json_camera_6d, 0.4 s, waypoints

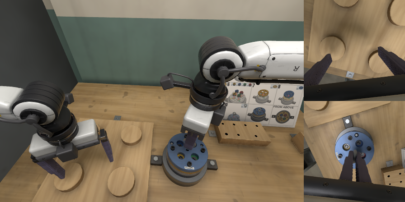R 110 121 412, 0 73 68, 48 -60 64, 8. L -194 191 426, 0 73 68, 94 -24 26, 128. Base. Camera 502, 0 -73 -68
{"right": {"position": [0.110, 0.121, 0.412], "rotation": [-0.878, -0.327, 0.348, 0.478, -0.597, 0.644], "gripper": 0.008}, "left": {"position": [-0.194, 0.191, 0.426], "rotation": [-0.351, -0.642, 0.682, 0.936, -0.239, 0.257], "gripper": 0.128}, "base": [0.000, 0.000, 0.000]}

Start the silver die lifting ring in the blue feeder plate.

{"right": {"position": [0.111, 0.126, 0.417], "rotation": [-0.920, -0.268, 0.285, 0.391, -0.626, 0.675], "gripper": 0.000}, "left": {"position": [-0.194, 0.191, 0.426], "rotation": [-0.351, -0.642, 0.681, 0.936, -0.240, 0.256], "gripper": 0.128}, "base": [0.000, 0.000, 0.000]}
